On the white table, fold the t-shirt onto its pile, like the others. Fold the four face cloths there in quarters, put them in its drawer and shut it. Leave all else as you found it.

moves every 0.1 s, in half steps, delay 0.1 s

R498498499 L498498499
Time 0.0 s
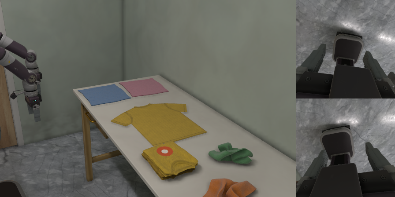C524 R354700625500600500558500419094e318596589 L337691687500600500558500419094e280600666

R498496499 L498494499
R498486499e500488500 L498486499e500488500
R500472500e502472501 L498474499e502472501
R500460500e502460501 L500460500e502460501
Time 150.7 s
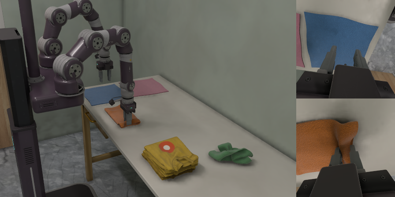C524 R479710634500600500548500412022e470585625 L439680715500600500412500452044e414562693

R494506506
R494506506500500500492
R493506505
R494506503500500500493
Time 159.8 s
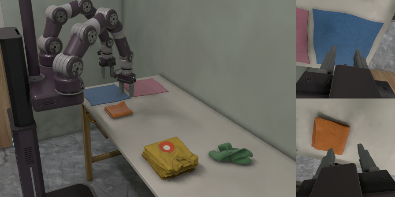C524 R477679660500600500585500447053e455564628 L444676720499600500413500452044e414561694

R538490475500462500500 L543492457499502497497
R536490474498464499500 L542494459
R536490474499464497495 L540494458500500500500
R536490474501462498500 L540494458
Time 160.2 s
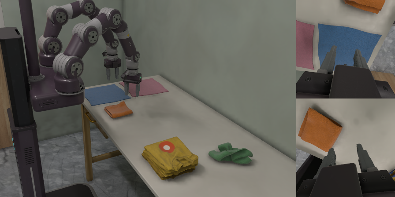C524 R487677655500600500597500476049e460563624 L454674710500600500412500452044e420561687

R536490474500462500500 L540494458
R536488474498462499500 L540494458
R536490476498464499496 L539494460
R536490476500464500500 L539494460498502499500
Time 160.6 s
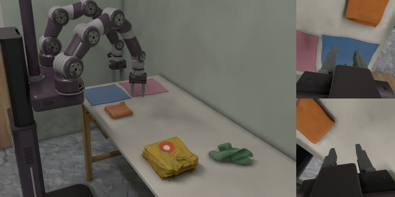C524 R494675650500600500600500501044e463563621 L462674703500600500412500452041e423561683

R537490477501462498500 L540494458
R538490475501462498500 L540494458
R536490474498462499496 L542494459
R536490476498464499500 L539494460
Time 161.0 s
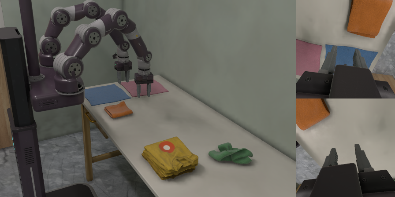C524 R503673644500600500595500532041e468563616 L472673693500600500412500453041e429563677

R532490478500466500500 L538494463
R519492485501478498500 L522496476
R506496494 L506498489
hold
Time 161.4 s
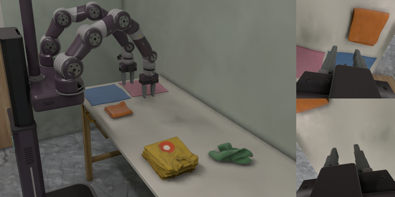C524 R507672641500600500588500547041e470563614 L477672688500600500412500453041e431564675

hold
hold
hold
B501499500
B503494499
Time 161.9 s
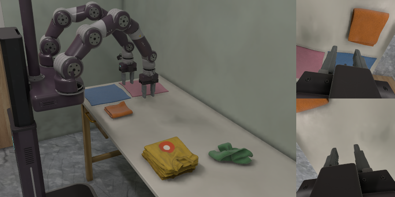C524 R507672642500600500588500547041e470563614 L477672688500600499412500453041e431564675

B506487498
B510479498
B513472497
B516465496
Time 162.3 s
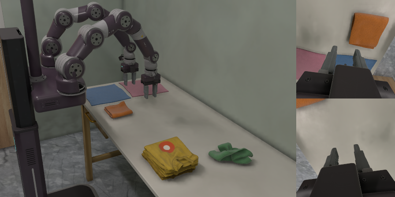C524 R511672638501600500589499546041e475563610 L481672685500600499412500453041e436564671

B519459495
L499498497 B522454495
B524449494
B525444493
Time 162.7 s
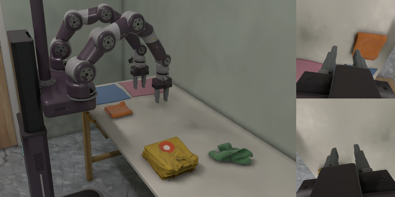C524 R527672625501600500589500545041e489563598 L498672672500600499411500455041e451564659

B527441493
B529438493
B530435493
B530434492
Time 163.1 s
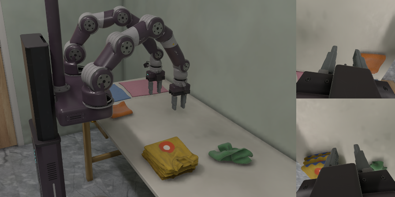C524 R549672605501600500590499543041e511563579 L520672653500600499410500456041e474564641

B531434492
B531433492
B530435493
B529437493
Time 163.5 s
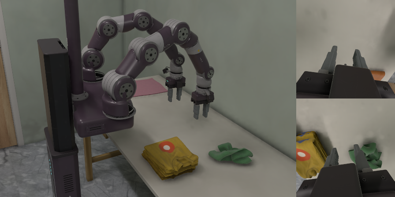C524 R574672582500600500591500541041e535563557 L546672630500600499409500459041e499564620

B528439493
B526443493
B525447494
B523452494
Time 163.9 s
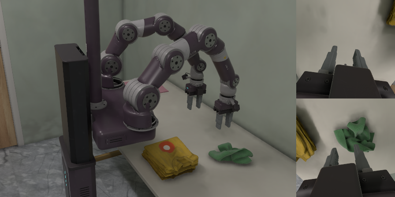C524 R598672558500600500592500539041e560563532 L572672607500600500408500461041e527564596

B520457495
R497498501 B517464496
B514470496
B511476497
